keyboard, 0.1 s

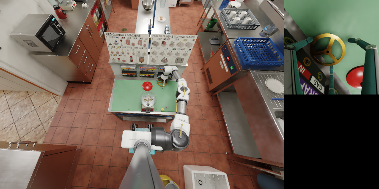R 268 1123 656, 0 100 0, -88 0 -47, 139, tips 0 -79 199, 61 35 199, -67 39 200. Base. Camera 2026, 0 92 40, 100 0 0

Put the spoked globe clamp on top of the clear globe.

> x4 index -1 -1 0
